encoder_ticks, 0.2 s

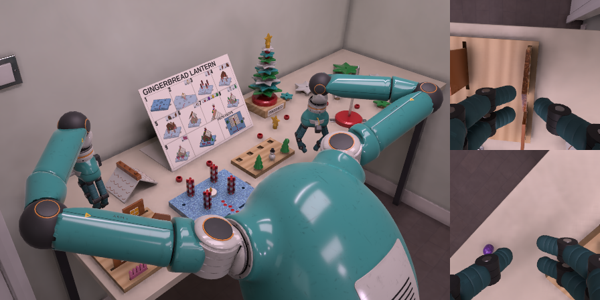R joints 122 133 -86 138 107 -85 -16, 307 -408 90, 2 1 -100, 68 73 2, 23, tips 0 -21 146, 12 19 147, -12 19 147. L joints 129 84 -83 100 -70 97 45, 506 287 144, -7 -1 -100, 100 0 -7, 17, tips 0 17 145, 12 -16 147, -12 -16 147. Torso joints 331. Base. Camera -364 642 937, 59 -57 -58, -69 -72 0
3433,3558,1069,3614,3260,1076,1866,23,0,-21,146,12,19,147,-12,19,147,3514,3003,1101,3183,1255,3148,2559,17,0,17,145,12,-16,147,-12,-16,147,331,0,0,2048

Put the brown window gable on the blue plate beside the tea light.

3425,3612,1042,3566,3241,1067,1754,22,0,-21,146,12,19,147,-12,18,147,3516,3003,1102,3183,1256,3150,2558,17,0,18,146,12,-17,146,-12,-17,146,330,0,0,2048
